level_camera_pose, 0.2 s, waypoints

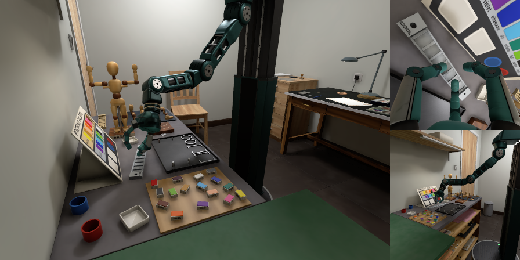R -225 361 721, -45 89 -6, -56 -23 80, 38, tips 0 -28 152, 24 14 152, -24 14 152. Base. Camera 1215, 0 37 93, 100 1 0
R444590430455589494444477580038t500500500i500500500m500500500 B500500500

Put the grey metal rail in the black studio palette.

R444597429455589493443477579036t500502500i498499500m502499500
